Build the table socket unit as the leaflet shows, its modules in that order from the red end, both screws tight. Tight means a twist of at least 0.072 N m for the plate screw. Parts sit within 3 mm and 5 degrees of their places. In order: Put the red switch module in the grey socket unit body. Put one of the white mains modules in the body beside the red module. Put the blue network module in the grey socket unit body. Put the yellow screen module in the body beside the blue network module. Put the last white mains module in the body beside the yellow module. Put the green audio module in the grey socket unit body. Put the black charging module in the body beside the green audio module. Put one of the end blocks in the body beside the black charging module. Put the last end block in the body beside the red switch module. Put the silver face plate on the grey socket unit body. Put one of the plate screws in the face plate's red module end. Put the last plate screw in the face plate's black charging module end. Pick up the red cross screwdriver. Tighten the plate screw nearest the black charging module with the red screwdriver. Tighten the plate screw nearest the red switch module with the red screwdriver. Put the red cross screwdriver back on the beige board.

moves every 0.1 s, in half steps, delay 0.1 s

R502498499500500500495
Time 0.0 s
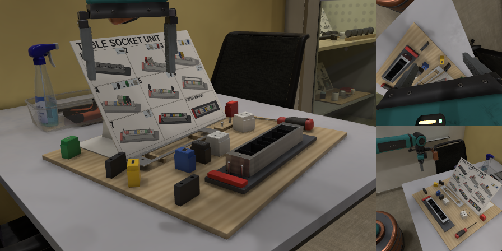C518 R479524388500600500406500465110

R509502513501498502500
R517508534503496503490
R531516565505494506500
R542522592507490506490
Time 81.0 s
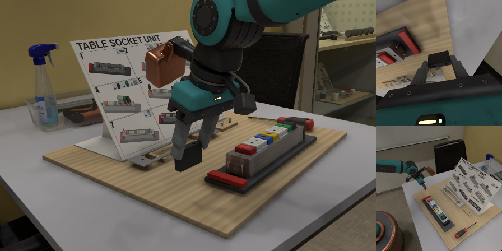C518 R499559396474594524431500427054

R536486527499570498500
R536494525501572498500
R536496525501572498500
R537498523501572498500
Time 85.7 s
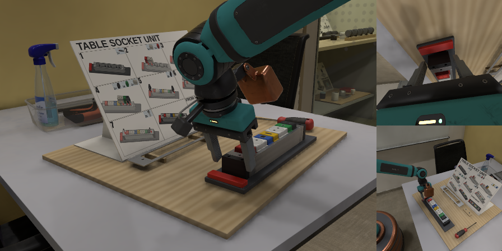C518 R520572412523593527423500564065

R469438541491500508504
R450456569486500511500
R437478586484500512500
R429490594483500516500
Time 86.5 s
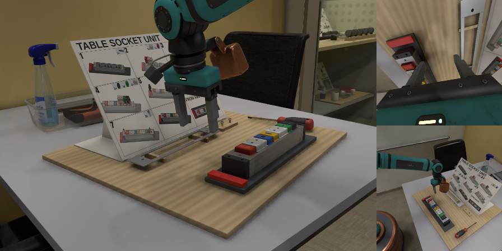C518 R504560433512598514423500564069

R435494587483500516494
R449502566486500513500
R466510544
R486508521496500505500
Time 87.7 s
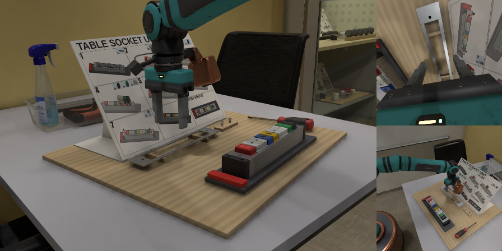C518 R488566453500600500423500564066

R502568499
R502554499
R502532499
R502512499502500501500
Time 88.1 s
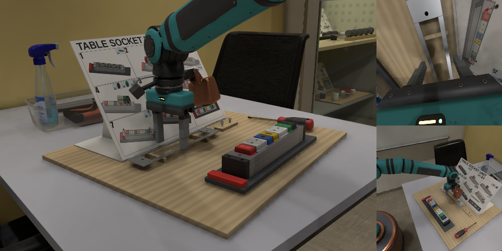C518 R488578453500600499423500564066

hold
R502498499500500500460
R501498498500500500460
R501498498500500500460
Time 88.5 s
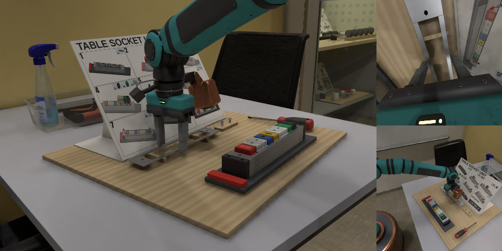C518 R488579453500600500423500563055

R501498498500500500490
R502498499500500500490
R502498501500500500490
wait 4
R502476499
R502450499
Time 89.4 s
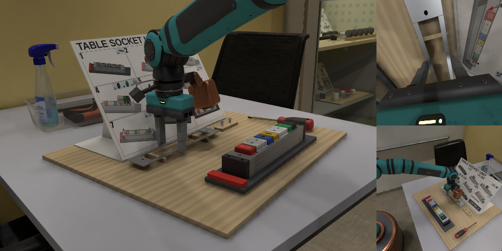C518 R488579453500600500423500563054

R505418497
R514402494
R543412481
R575434472
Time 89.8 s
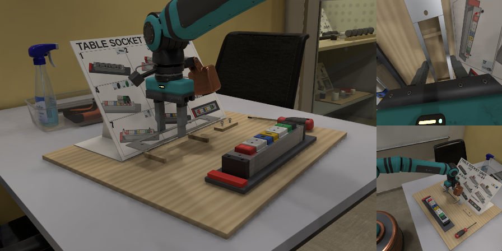C518 R489568453500600500423500564054

R601462461
R612482458
R617494455
R617498455
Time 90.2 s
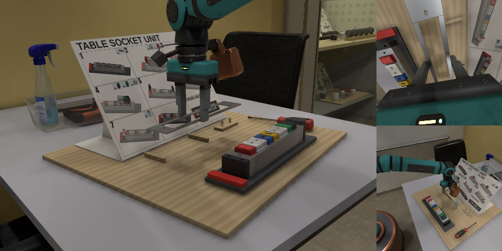C518 R504560447500600500423500564054

R618496454
R617498455
R613500456
R604508460
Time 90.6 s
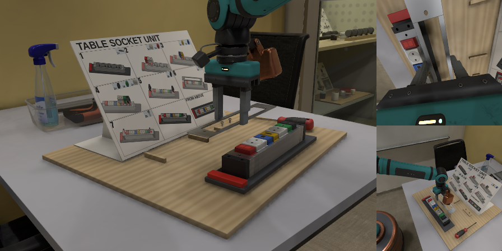C518 R525560440499600500423500564054

R573522472
R538534484
R512530495
hold
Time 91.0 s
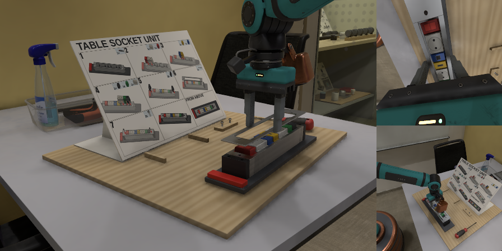C518 R539563434500600500423500564054

hold
hold
hold
R499506498
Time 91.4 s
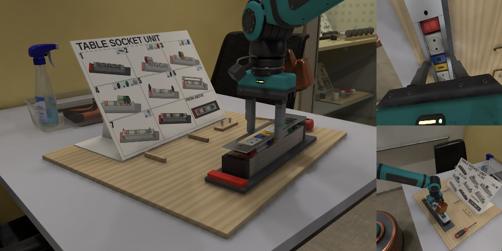C518 R539565434500600500423500563054

R497514497
R497522497
R499522498
R501514498502500501500
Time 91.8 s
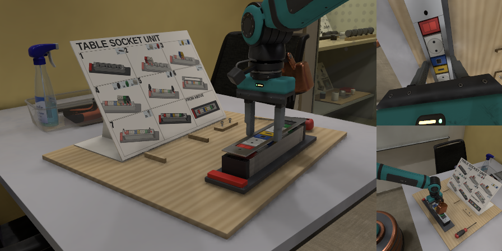C518 R539568434500600500423500564054

hold
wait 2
R501494498
R501484498
R501476498
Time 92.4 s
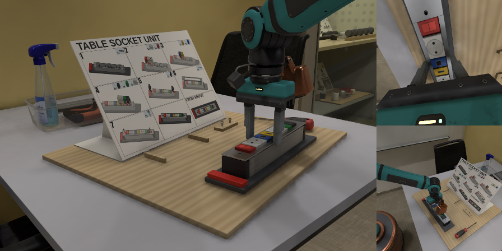C518 R539569434500600500423500564054

R501472498
R501480498
hold
hold
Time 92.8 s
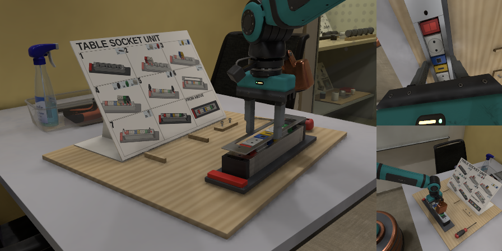C518 R539566434500600501423500564054

hold
R502506501
R502516501
R502522501
R502522501
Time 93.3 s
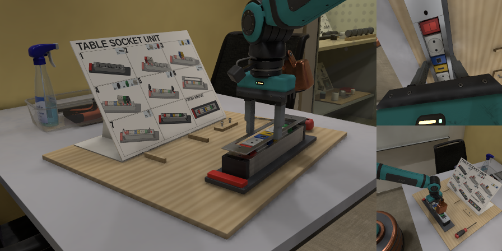C518 R539567434500600500423500563054

R502514499
hold
R501504498
hold
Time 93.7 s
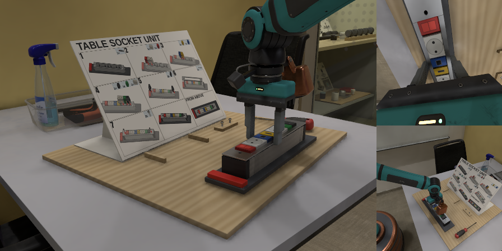C518 R539569434500600500423500564054

hold
R501494498
R501484498
R501476498
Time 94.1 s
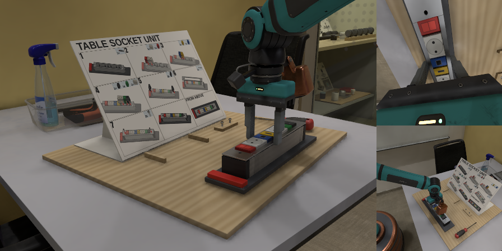C518 R539569434500600500423500563054

R501472498
hold
hold
R501496498
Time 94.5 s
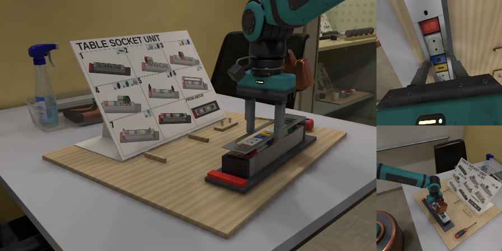C518 R539566434500600501423500564054

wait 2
R501506498
R501514496
R501520496
R501520498499500502500
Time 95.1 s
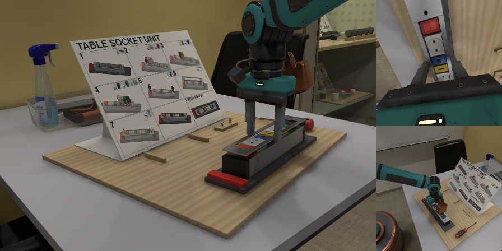C518 R539567434500600500423500563054

hold
R500506500
R501502498500500500500
hold
